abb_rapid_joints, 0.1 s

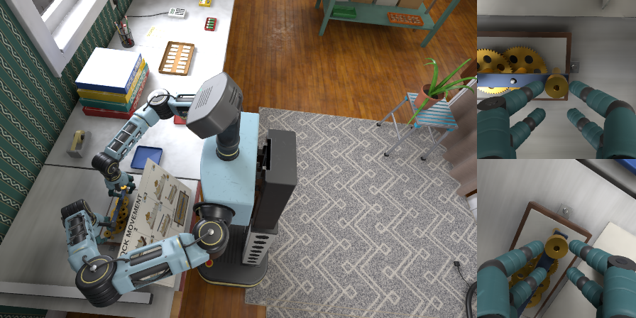R joints 77 14 -93 78 -103 81 36, 516 -19 96, 0 -1 -100, -87 -49 0, 27, tips 18 -22 131, 19 22 131, -19 20 131, -19 -20 131. L joints 94 33 -116 86 94 -66 -38, 542 169 96, 0 1 -100, -1 100 1, 27, tips 19 22 131, 19 -22 131, -19 -21 131, -19 21 131. Torso joints 737. Base. Camera 59 430 1166, -1 -53 -85, -99 -9 7
T_ROB_R: MoveAbsJ [77.0,14.4,-93.3,78.1,-102.6,80.9,36.0], vmax, fine, tool0;
T_ROB_R: g_MoveTo 27.3;
T_ROB_R: Set_thumb [18.3,-21.7,130.6];
T_ROB_R: Set_index [18.6,21.8,131.1];
T_ROB_R: Set_middle [-18.6,20.0,130.5];
T_ROB_R: Set_ring [-18.6,-20.3,130.7];
T_ROB_L: MoveAbsJ [93.9,33.3,-116.0,85.6,94.0,-65.9,-38.1], vmax, fine, tool0;
T_ROB_L: g_MoveTo 27.3;
T_ROB_L: Set_thumb [19.1,21.8,131.1];
T_ROB_L: Set_index [18.6,-21.8,131.3];
T_ROB_L: Set_middle [-18.6,-21.2,130.7];
T_ROB_L: Set_ring [-18.6,21.0,130.8];
Set_torso [736.9];
Set_base [0.0,0.0,0.0];

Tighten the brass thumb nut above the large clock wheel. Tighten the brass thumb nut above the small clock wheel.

T_ROB_R: MoveAbsJ [78.6,16.6,-95.4,81.6,-101.3,80.1,-1.0], vmax, fine, tool0;
T_ROB_R: g_MoveTo 26.7;
T_ROB_R: Set_thumb [18.3,-21.6,130.6];
T_ROB_R: Set_index [18.6,21.7,131.3];
T_ROB_R: Set_middle [-18.6,21.2,130.9];
T_ROB_R: Set_ring [-18.6,-21.1,130.9];
T_ROB_L: MoveAbsJ [95.4,35.4,-117.8,87.4,94.7,-64.8,-0.4], vmax, fine, tool0;
T_ROB_L: g_MoveTo 27.2;
T_ROB_L: Set_thumb [19.1,21.9,131.0];
T_ROB_L: Set_index [18.6,-21.5,131.3];
T_ROB_L: Set_middle [-18.6,-21.4,130.8];
T_ROB_L: Set_ring [-18.6,21.4,130.9];
Set_torso [735.8];
Set_base [0.2,0.0,0.0];
